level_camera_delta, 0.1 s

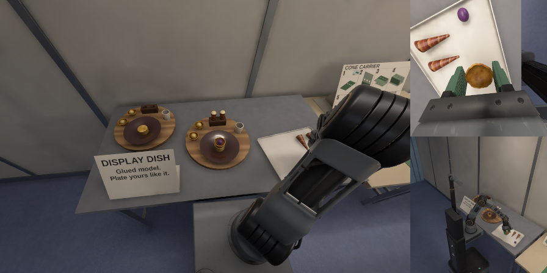R 489 558 356, 34 94 3, 8 0 -100, 52. Base. Head -4 52. Camera 650, 0 79 62, 100 0 0

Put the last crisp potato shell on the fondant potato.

R448483510500490500499 B500500500
